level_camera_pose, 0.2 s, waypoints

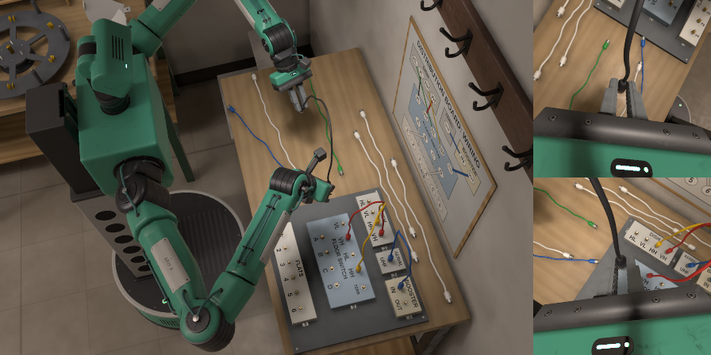R 48 1320 719, 46 80 39, 79 -17 -59, 13. L -12 1320 993, 26 84 -47, -84 -4 -54, 13. Base. Camera 1542, -7 87 49, 100 9 0
R512830430546580539579483441013 L497830498526584453416496446013 B500500500

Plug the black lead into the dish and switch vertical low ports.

R515826427551576540573487433000 L505826488529580447415497448000
